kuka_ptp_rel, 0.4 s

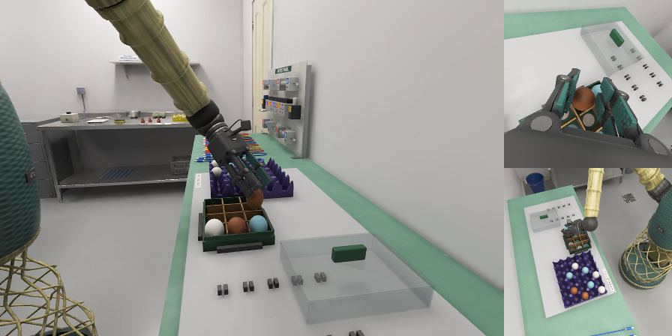R joints 141 28 29 116 -101 -75 -53, 747 -320 131, 40 -62 -67, -82 -57 4, 39. Torso joints 546. Base. Camera 521 -870 355, 35 89 -30, 93 -36 0

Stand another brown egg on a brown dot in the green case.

PTP_REL {A1 -2.90, A2 -0.28, A3 -1.12, A4 0.20, A5 -2.00, A6 0.75, A7 3.57}
GRIP(36.1)
